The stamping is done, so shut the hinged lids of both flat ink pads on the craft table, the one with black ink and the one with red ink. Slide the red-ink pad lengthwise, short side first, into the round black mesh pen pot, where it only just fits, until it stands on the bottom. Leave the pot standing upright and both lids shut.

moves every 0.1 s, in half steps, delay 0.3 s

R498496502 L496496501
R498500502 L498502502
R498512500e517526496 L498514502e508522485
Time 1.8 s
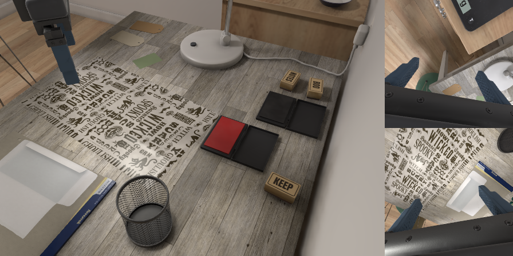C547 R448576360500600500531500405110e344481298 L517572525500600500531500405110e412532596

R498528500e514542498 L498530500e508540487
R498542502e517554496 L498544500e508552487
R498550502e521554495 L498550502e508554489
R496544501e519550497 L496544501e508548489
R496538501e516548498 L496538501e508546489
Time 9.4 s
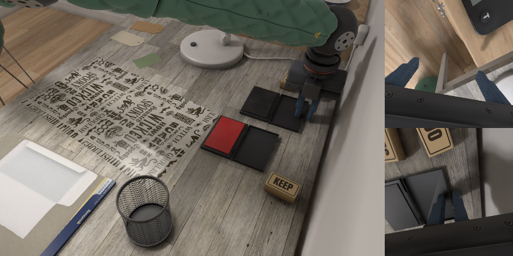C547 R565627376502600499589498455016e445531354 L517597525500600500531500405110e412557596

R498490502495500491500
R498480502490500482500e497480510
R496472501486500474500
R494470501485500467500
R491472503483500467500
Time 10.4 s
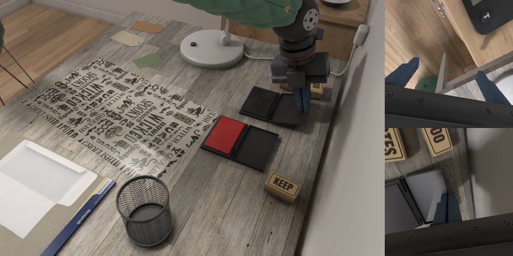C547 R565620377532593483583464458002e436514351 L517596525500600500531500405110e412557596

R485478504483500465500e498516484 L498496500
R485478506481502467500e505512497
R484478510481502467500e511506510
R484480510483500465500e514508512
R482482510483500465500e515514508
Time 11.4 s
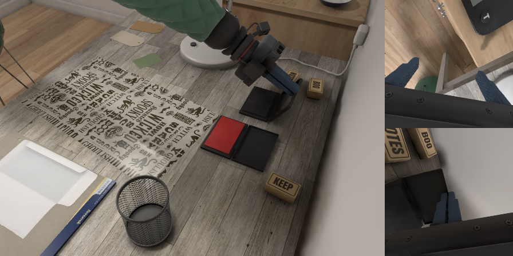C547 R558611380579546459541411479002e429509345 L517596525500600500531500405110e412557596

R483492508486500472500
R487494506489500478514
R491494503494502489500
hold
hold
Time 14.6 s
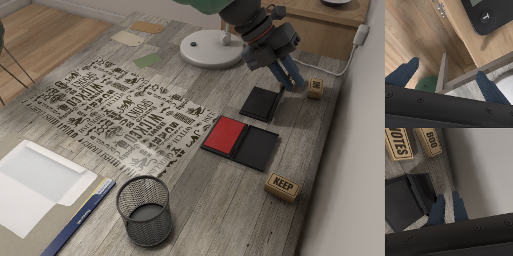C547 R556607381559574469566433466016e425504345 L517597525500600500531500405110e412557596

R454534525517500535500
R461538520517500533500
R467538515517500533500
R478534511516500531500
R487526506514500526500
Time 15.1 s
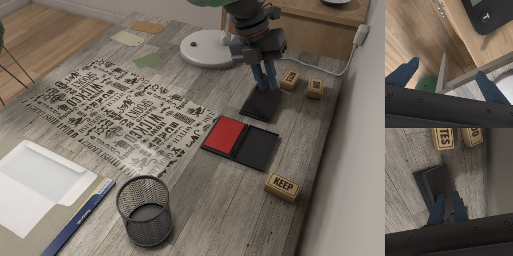C547 R543615388532593483583464457016e424508340 L517597525500600500531500405110e412557596

R493518503511500518500
R496512501506500511500
R498510500
R498512500
R498514500
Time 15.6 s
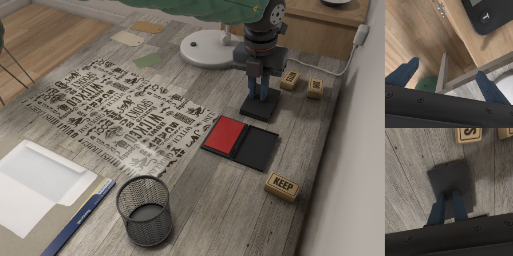C547 R540623390509599496588490454016e429518338 L517597525500600500531500405110e412557596

R498516498
R498516498
hold
hold
hold
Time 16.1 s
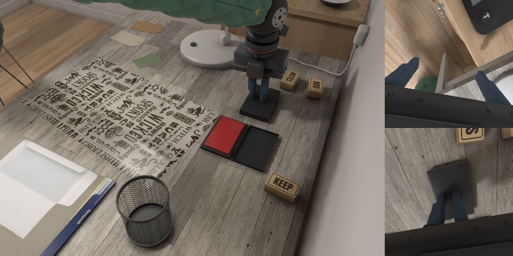C547 R540624390507600496589492454016e430520339 L517596525500600500531500405110e413557595

R498492500
R497468491
R499454455
R498456417500500500500
R499472399501500504500
R501488395501502504500
R502498393501502504500
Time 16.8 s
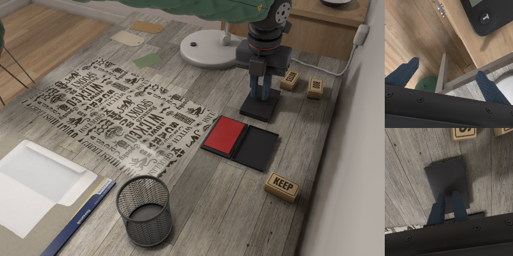C547 R540619385507600496589492454016e427519336 L518597525500600500531500405110e413557595

R501502397501500506500
R500500419501500504500
R497496449502502502500
R497494477
hold
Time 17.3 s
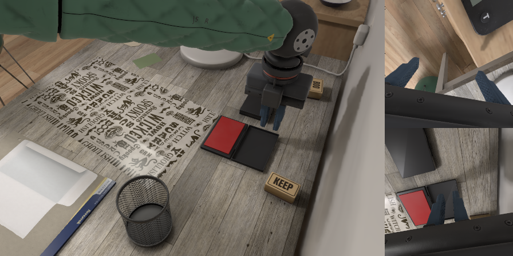C547 R541617357503600498589497454016e421526325 L517597525500600500531500405110e412557596

R498496502
hold
R496500499
R496520499
R498540500500498500500
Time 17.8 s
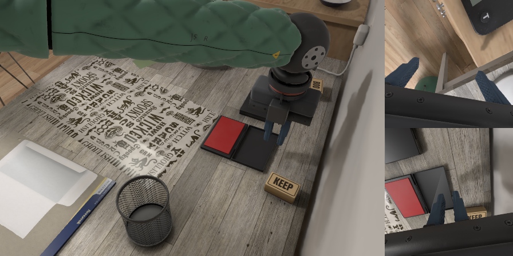C547 R541617350501600499588498453016e420528323 L517596525500600500531500405110e412557596

R498540500
R498528500
R498512502
hold
R496496501
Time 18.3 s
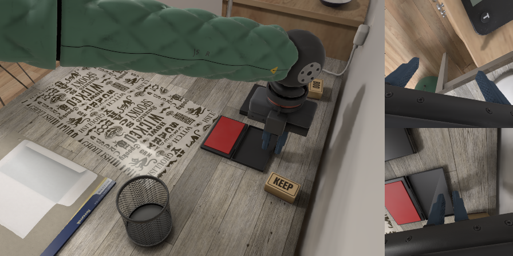C547 R541625349501600499589499454016e421530323 L517597525500600500531500405110e412557596

R496498499498500500484
hold
R498496500500500500500
hold
hold
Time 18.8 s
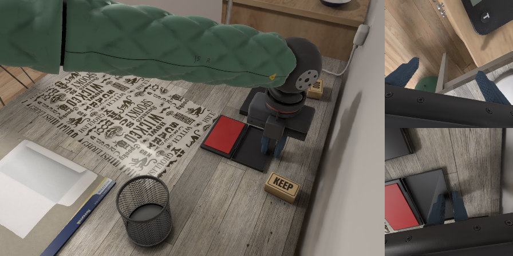C547 R541627350501600499589498454016e422531323 L517596525500600500531500405110e412557596

hold
R496492501499500494500
R496484501494500487500e499490504
R496476501489500478500
R495472503484500471500 L496496501
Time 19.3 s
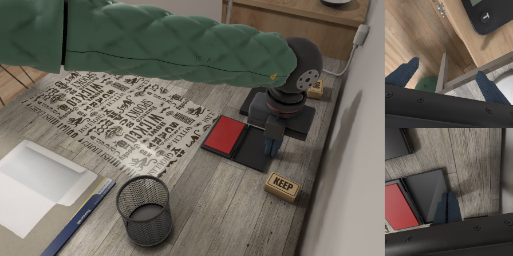C547 R542627349502600499589498454002e422531324 L517597525500600500531500405110e412557596

R493472503483500467500
R493472503483500465500
R491474503483500465500
R491474505483500467500
R489474504483500467500
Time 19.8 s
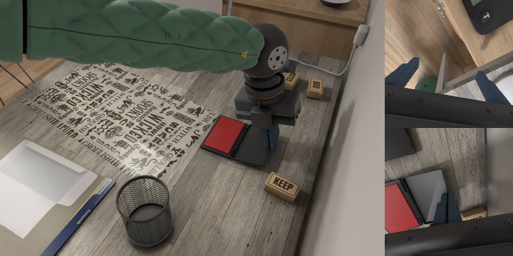C547 R541622350526595486585470456002e414525319 L517596525500600500531500405110e412557596

R487474506483500467500
R485476506481500467500
R485478506481500467500
R485480508483500467500
R483482508483500467500
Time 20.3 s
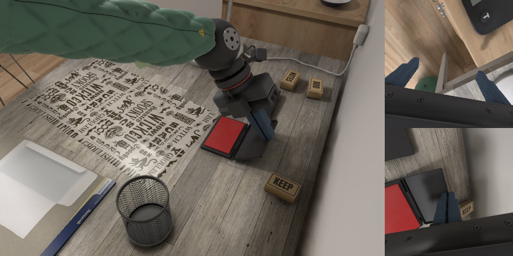C547 R539616351555579471570438464002e405520314 L517597525500600500531500405110e412557596

R483480508483500465500
R480482509481500465500
R480482509481500467500
R480484511483500467500
R478486511483500465500
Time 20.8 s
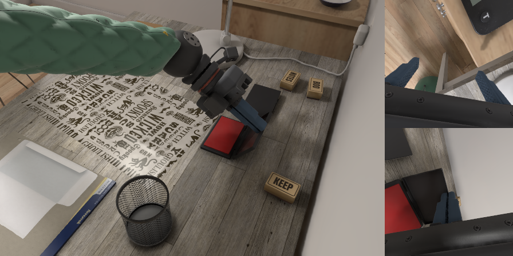C547 R535611353576552460546414476002e400525309 L517597525500600500531500405110e412557596

R476488509481500465500
R480490509482500469500
R483492508487500476500
R489492506492500485514
R494494501495500491500
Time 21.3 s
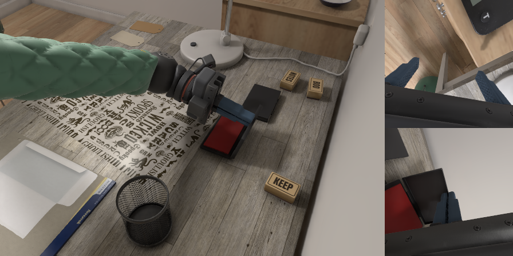C547 R530609356587518454516402492002e401533306 L517597525500600500531500405110e412557596

hold
hold
R491494503503500507500
R483490508508500517500
R481478507513500524500
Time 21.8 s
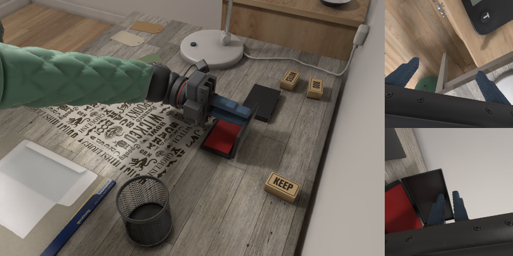C547 R528608357588506454506400497016e403535307 L517597525500600500531500405110e412557596

R490460502516500529500
R511458492517500533500
R535470481517500535500
R544492476517500535500
R541508480517500533500
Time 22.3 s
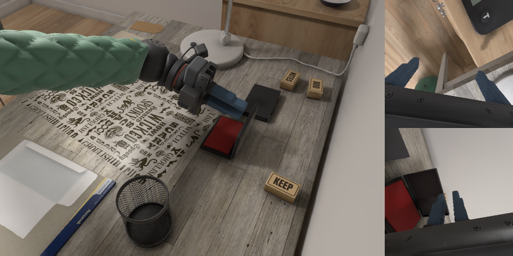C547 R526603358585529456525404487016e397533304 L517596525500600500531500405110e412557596

R526518486517500533500
R507522493517500533500
R485518506519500533500
R463512517519500533500
R452508523517500535500
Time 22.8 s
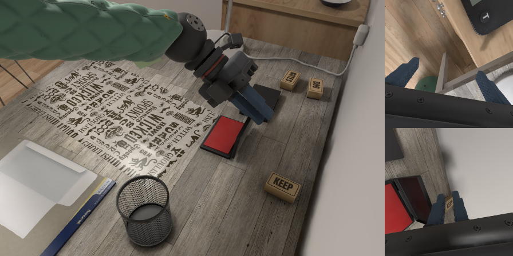C547 R536605352570561463554421472016e398522309 L517597525500600500531500405110e413557595

R448514527517500535500
R449524527517500535500
R452530523517500535500
R457534520517500533500
R463538519517500533500
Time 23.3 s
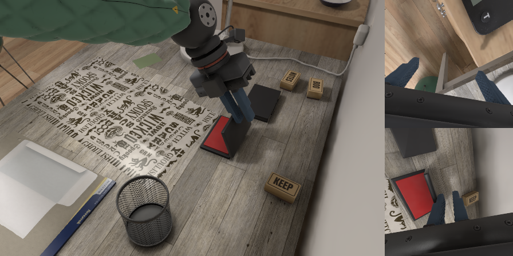C547 R526610358546585476576448461016e397517311 L517596525500600500531500405110e412557596

R472536514517500533500
R485528508516502529500
R491522503511500522500
R496514501506500513500
R496510499503500507500
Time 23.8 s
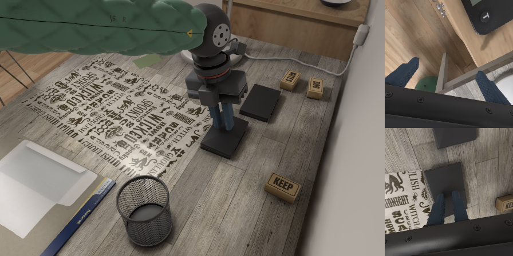C547 R517621362517598491587481455016e401522311 L517597525500600500531500405110e412557596

R496514499502500502500
R496514499
R496518497
R496520497
hold
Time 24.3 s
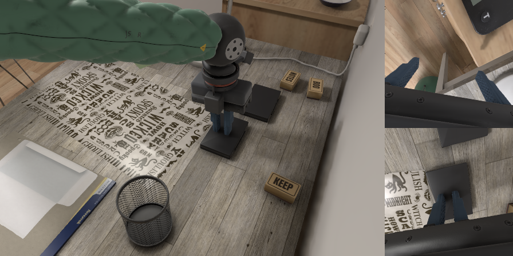C547 R516624363508600496589491454015e405524312 L517596525500600500531500405110e412557596

hold
R496496497
R496474497496500501500
R500466500487500508500
R499470504476502515540
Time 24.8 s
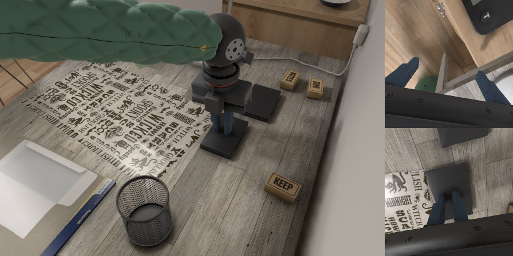C547 R516624363508600496589492454015e405525312 L517597525500600500531500405110e413557595

R501480506469502520540
R502486502468502522540 L497498504
R504492501468502522540
R502494500469502520536
R502494500471502520500 L496496499
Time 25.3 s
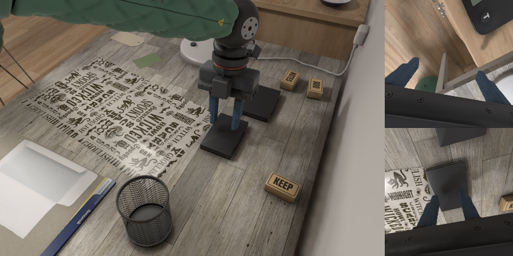C547 R517619363495597478589495455049e412515323 L517596525500600500531500405110e412557596

R502494502471502520500
R502496502478500515500
R500496502484500510500e542520545
R496496499493500505500
L496496497
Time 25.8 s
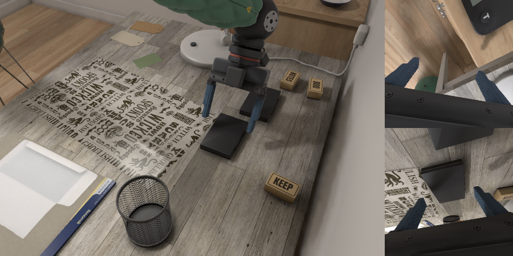C547 R519619363476585453589499454093e427507345 L517597525500600500531500405110e412557596

hold
hold
R500516500500502500500 L497498504
R500536500500504500500
R498534500
